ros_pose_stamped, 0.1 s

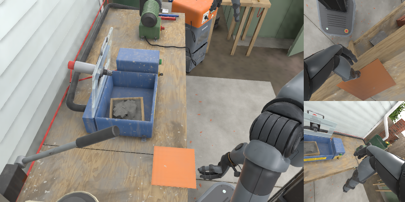R 504 -120 1391, 0 0 -100, 100 0 0, 96, tips 17 -13 122, 29 106 123, 6 107 125, -18 107 121. L 219 181 826, 65 67 -35, 24 25 94, 30, tips 17 -23 123, 26 -70 125, 6 -70 124, -15 -70 121. Camera 13 688 1843, 50 -45 -74, -64 -77 2
right_pose: {position: {x: 0.5037, y: -0.1199, z: 1.3907}, orientation: {x: -0.707, y: -0.707, z: 0.000, w: 0.000}}
right_gripper: {position: 0.0960}
right_thumb: {thumb_x: 0.0168, thumb_y: -0.0127, thumb_z: 0.1219}
right_index: {index_x: 0.0291, index_y: 0.1060, index_z: 0.1235}
right_middle: {middle_x: 0.0056, middle_y: 0.1070, middle_z: 0.1246}
right_ring: {ring_x: -0.0180, ring_y: 0.1068, ring_z: 0.1211}
left_pose: {position: {x: 0.2193, y: 0.1808, z: 0.8261}, orientation: {x: 0.310, y: 0.760, z: 0.530, w: 0.214}}
left_gripper: {position: 0.0299}
left_thumb: {thumb_x: 0.0169, thumb_y: -0.0234, thumb_z: 0.1233}
left_index: {index_x: 0.0256, index_y: -0.0699, index_z: 0.1248}
left_middle: {middle_x: 0.0056, middle_y: -0.0698, middle_z: 0.1244}
left_ring: {ring_x: -0.0146, ring_y: -0.0700, ring_z: 0.1211}

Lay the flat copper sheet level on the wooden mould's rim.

right_pose: {position: {x: 0.5038, y: -0.1196, z: 1.3907}, orientation: {x: -0.707, y: -0.707, z: 0.000, w: 0.000}}
left_pose: {position: {x: 0.2279, y: 0.1893, z: 0.8260}, orientation: {x: 0.310, y: 0.760, z: 0.529, w: 0.214}}
left_gripper: {position: 0.0266}
left_thumb: {thumb_x: 0.0169, thumb_y: -0.0274, thumb_z: 0.1233}
left_index: {index_x: 0.0256, index_y: -0.0668, index_z: 0.1248}
left_middle: {middle_x: 0.0056, middle_y: -0.0696, middle_z: 0.1243}
left_ring: {ring_x: -0.0146, ring_y: -0.0660, ring_z: 0.1211}
